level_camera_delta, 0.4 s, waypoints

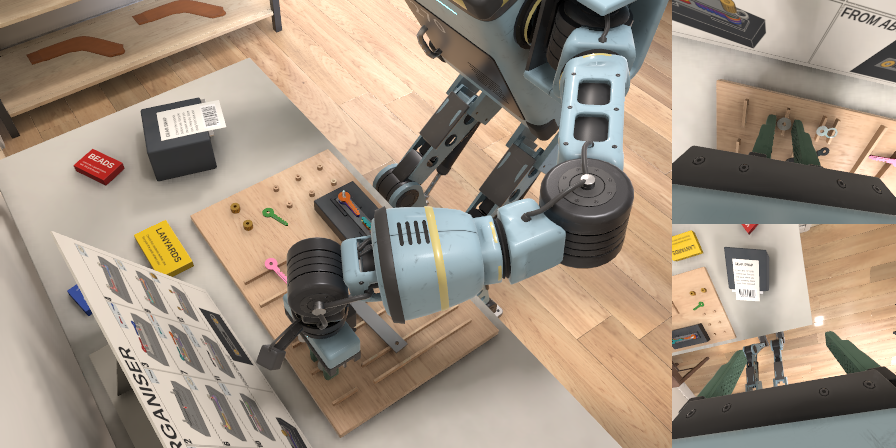R -234 521 1019, 0 100 0, -55 0 84, 110. L -40 829 425, 0 100 0, -55 0 83, 23. Base. Camera 860, -2 78 63, 100 3 0

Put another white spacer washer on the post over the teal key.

L500499500500500500490 B500500500
